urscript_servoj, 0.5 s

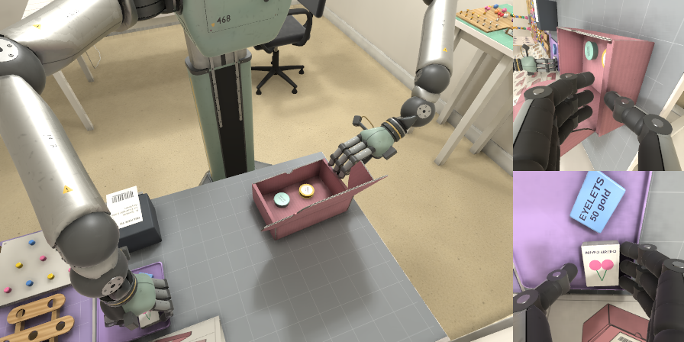R joints 95 48 -124 68 -63 13 25, 585 -459 22, 0 -1 -100, 4 100 -1, 50, tips 0 -34 145, 23 33 146, 0 33 147, -23 32 146. L joints 77 57 -106 102 -25 31 49, 491 98 85, -4 -85 -53, 1 53 -85, 11, tips 0 16 145, 23 -14 147, 0 -13 147, -23 -13 147. Torso joints 733. Base. Camera 846 -313 686, -58 27 -77, 45 89 -2
servoj([1.6558, 0.8397, -2.1607, 1.1905, -1.1010, 0.2291, 0.4302]) # right
rq_move(155) # right
set_thumb([0.000, -0.034, 0.145]) # right
set_index([0.023, 0.033, 0.146]) # right
set_middle([0.000, 0.033, 0.147]) # right
set_ring([-0.023, 0.032, 0.146]) # right
servoj([1.3437, 0.9915, -1.8424, 1.7745, -0.4341, 0.5433, 0.8536]) # left
rq_move(232) # left
set_thumb([0.000, 0.016, 0.145]) # left
set_index([0.023, -0.014, 0.147]) # left
set_middle([0.000, -0.013, 0.147]) # left
set_ring([-0.023, -0.013, 0.147]) # left
set_torso([0.733])
set_base([0.000, 0.000, 0.0000])

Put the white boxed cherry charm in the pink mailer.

servoj([1.6538, 0.8395, -2.1606, 1.1887, -1.0999, 0.2311, 0.4286]) # right
rq_move(181) # right
set_thumb([0.000, -0.026, 0.144]) # right
set_index([0.023, 0.027, 0.146]) # right
set_middle([0.000, 0.027, 0.146]) # right
set_ring([-0.023, 0.025, 0.146]) # right
servoj([1.3438, 0.9905, -1.8421, 1.7737, -0.4343, 0.5436, 0.8542]) # left
set_thumb([0.000, 0.015, 0.145]) # left
set_middle([0.000, -0.014, 0.147]) # left
set_ring([-0.023, -0.014, 0.147]) # left
set_base([0.000, 0.000, -0.0002])
